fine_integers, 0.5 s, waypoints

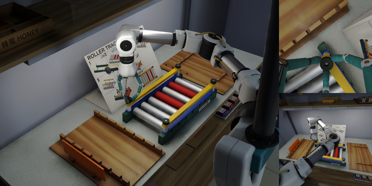R 620 -153 940, -1 0 -100, 40 -92 0, 24, tips 0 -17 199, 18 9 199, -16 11 199. Base. Camera -117 654 1815, 51 -61 -61, -77 -64 -1
62039,-15329,94028,-30709,-6453,94,2403,0,-1651,19893,1751,927,19940,-1572,1051,19896,0,0,0

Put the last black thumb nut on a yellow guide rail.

61954,-15436,93980,-28627,12897,27,880,0,-783,19598,157,508,19435,-272,-49,19396,1,13,-1
